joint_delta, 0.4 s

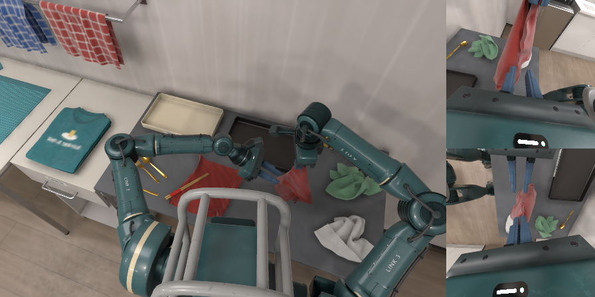R joints 121 25 -93 91 -61 100 -38, 425 -77 373, 0 -1 -100, 96 28 0, 2. L joints 96 43 -97 111 130 -33 -43, 420 -24 271, 0 -87 -50, -100 0 0, 21. Torso joints 448. Base. Camera -58 -36 1122, 52 21 -83, 33 -94 -3

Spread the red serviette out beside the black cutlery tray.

R500500500499500500500498 L498468485490485527513500
